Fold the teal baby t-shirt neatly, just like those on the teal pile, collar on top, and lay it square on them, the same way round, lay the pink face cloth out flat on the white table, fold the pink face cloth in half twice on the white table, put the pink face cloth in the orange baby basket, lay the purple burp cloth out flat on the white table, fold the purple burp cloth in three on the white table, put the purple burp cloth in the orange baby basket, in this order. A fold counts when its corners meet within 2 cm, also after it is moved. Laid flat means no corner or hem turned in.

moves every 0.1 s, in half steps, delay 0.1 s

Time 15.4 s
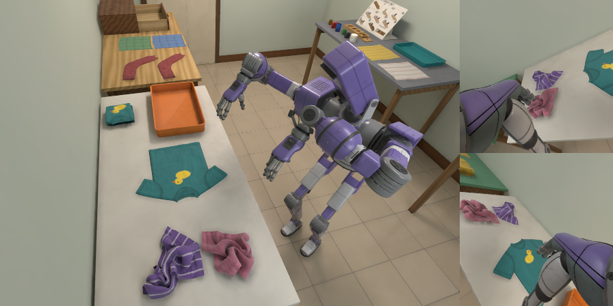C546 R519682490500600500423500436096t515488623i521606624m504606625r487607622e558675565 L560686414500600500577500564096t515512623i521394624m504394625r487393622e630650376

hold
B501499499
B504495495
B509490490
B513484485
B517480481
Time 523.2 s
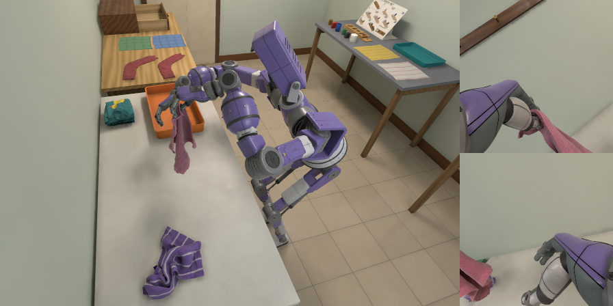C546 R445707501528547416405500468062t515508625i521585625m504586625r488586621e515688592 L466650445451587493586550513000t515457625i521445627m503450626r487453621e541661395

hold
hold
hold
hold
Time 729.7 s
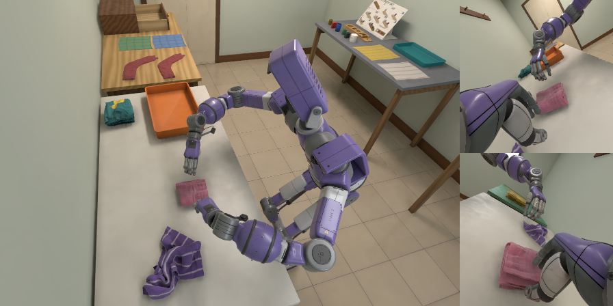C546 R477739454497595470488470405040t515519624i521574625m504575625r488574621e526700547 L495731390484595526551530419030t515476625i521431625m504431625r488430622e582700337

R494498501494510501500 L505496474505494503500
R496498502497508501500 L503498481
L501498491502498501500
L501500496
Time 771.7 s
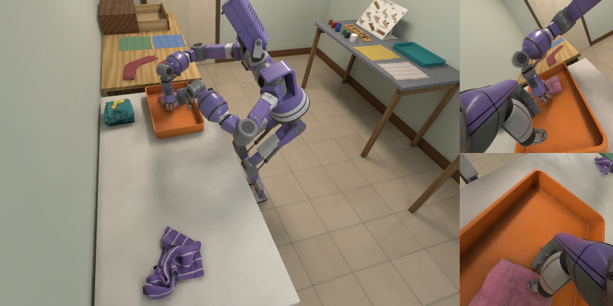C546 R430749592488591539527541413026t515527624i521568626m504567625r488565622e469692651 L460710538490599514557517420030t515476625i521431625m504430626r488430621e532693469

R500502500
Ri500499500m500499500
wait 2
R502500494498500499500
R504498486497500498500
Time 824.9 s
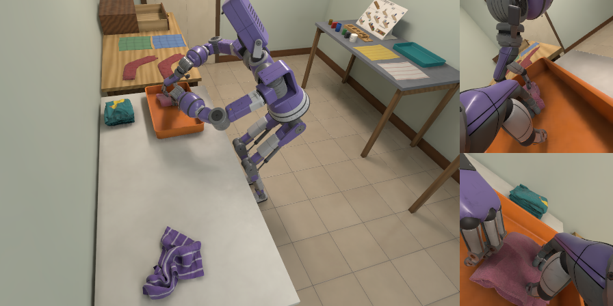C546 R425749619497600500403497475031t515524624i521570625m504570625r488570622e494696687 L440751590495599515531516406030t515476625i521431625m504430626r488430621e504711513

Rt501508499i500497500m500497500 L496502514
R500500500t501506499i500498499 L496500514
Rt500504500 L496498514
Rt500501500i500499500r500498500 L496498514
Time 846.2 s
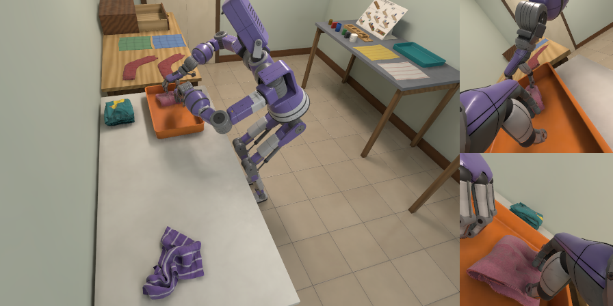C546 R424746624478597491410476463031t515523624i521569625m504569625r488570622e503690695 L447744590493599514544516411029t515475624i521431625m504431626r487431621e506710505

R502480501499492502500r500495500
R501482503499488502500t501509498i500495499m500497499r500494500
R501484506499484502500t500501500i500499500m500499500r500499500
R502486508498478503500i500501500r500503500
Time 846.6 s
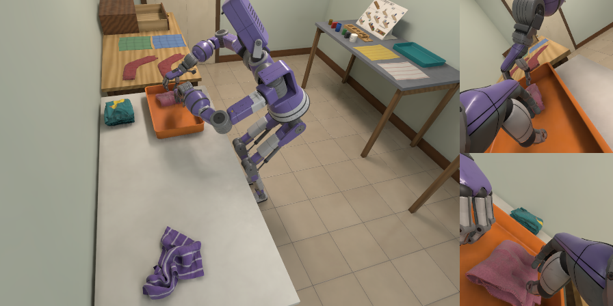C546 R424742624477597489413475459022t515528624i521565625m504566625r488563622e504687696 L447744590493599514544516411029t515475624i521431625m504431626r487431621e506710505

R503488509498472503500m500501501
R504488512498470503500
R504490512497470505500
R504494512497472505500
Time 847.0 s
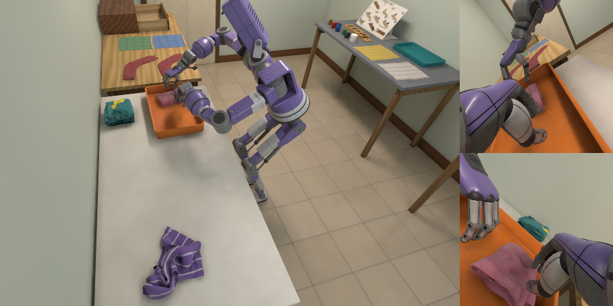C546 R425739626478596484422472444022t515528624i521565625m504565625r488566622e507683698 L447744590493599514544516411029t515475624i521431625m504431626r487431621e506710505

R503498509498478503500
R500498507499482502500
hold
hold
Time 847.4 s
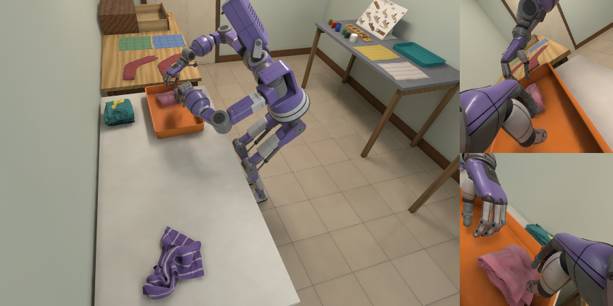C546 R425738628478595478433469432023t515528624i521565625m504566626r488566622e508682699 L447744590493599514544516411029t515475624i521431625m504431626r487431621e506710505

hold
R498500499t500498500i500503500m500503500r500503500
R495500497503502499500t500492500i500508500m500508500r500508500
R489502495506502502500t500487500i500513500m500513500r500511500
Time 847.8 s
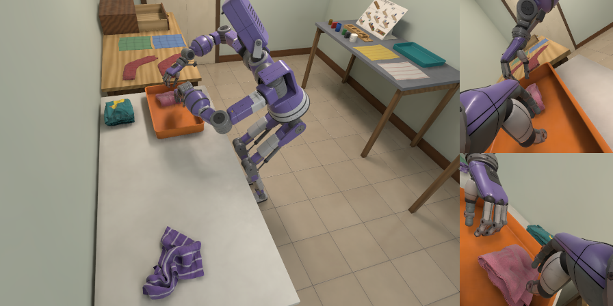C546 R425738628478595478434469431025t515527624i521567625m504567626r488568622e508682698 L447744590493599514544516411029t515475624i521431625m504431626r487431621e506710505

R485502493509504501500t500486500i500514500m500514500r500512500
R483504494510504499500t500490500r500510500
R481506492510504499500
R483508494510504499500
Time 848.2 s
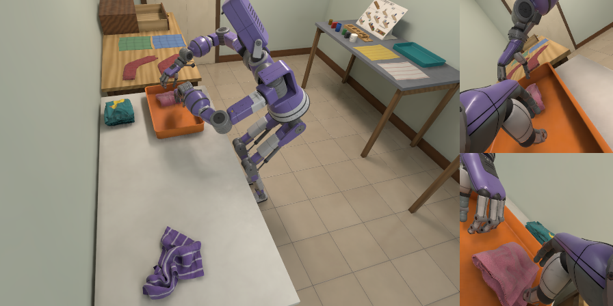C546 R422738627478596485432474431054t515512624i521582625m504582626r488582622e505684697 L447744590493599514544516411029t515475624i521431625m504431626r487431621e506710505

R484510495512504500500
R484510495513504499500e480506487
R484512495513504499500
R486514496512504500500
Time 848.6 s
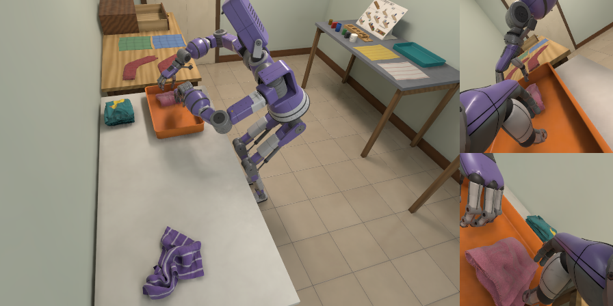C546 R418740626478597493430480431056t515511624i521582625m504583626r488583622e501687694 L447743590493599514544516411029t515475624i521431625m504431626r487431621e506709505

R491520496511502498500
R491520499511502498500
R492518497508502498500
R494514498507502500500
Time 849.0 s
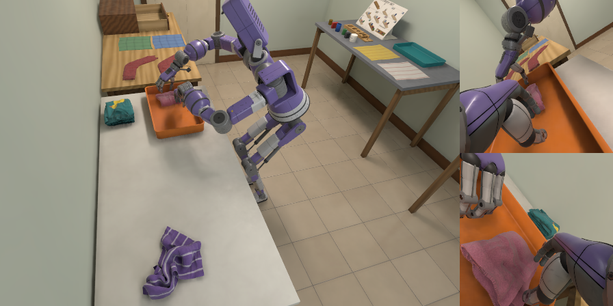C546 R416744625479598502429486431056t515511624i521582625m504583626r488583622e498689691 L447744590493599514544516411029t515475624i521431625m504431626r487431621e506709505

R497510498506500499500
R498506499
R500502500
hold
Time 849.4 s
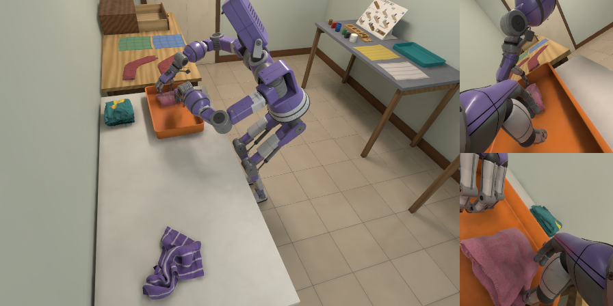C546 R415746625480598505429489431056t515511624i521582625m504583626r488583622e496691690 L447744590493599514544516411029t515475624i521431625m504431626r487431621e506709505

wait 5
R500502500
R500504500
R500506500
R500508500
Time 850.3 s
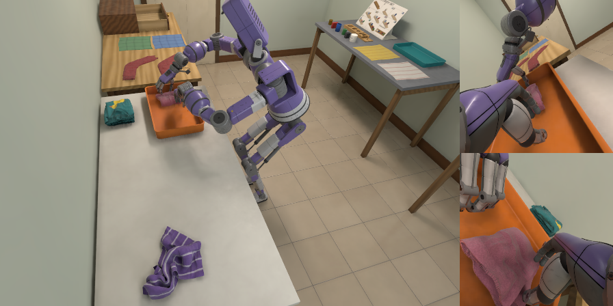C546 R416747625480598504429489431056t515511624i521582625m504583626r488583622e496691690 L447744590493599514544516411029t515475624i521431625m504431626r487431621e507709505

R500508500
R500510500
R500510500
R499510502
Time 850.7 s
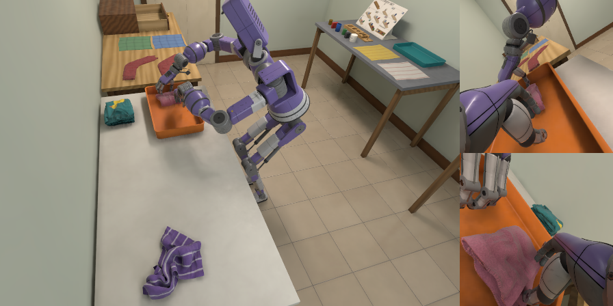C546 R416749625480598504429489431056t515511624i521582625m504583626r488583622e496691690 L447744590493599514544516411029t515475624i521431625m504431626r487431621e506709505

R499508502
R500508500500502500500
R500508500
R498508499
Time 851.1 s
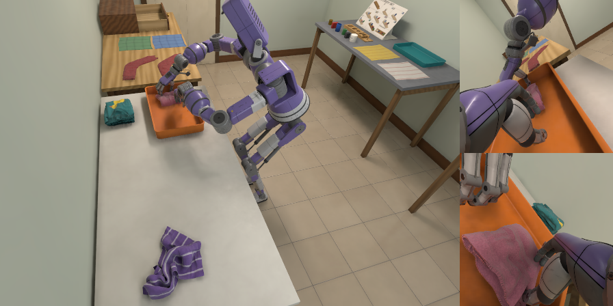C546 R415750625480598505428488432056t515511624i521583625m504583626r488583622e496692690 L447744590493599514544516411029t515475624i521431625m504431626r487431621e507709505

hold
hold
R500500500
hold
hold
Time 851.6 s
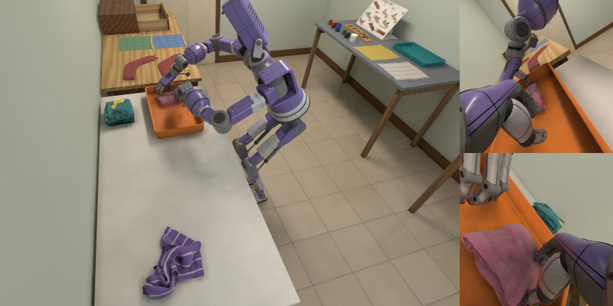C546 R415751625480598505428488432056t515511624i521582625m504582626r488583622e496692689 L447744590493599514544516411029t515475624i521431625m504431626r487431621e507709505

hold
Ri501500501
hold
hold
Ri500501500
hold
hold
R499502502
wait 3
R497500501500502500500t500495500i500506500m500505500r500505500
R496500499500506500500t500487500i500514499m500511500r500511500
R494500498500508500500t500483499i500517498m500512500r500512500
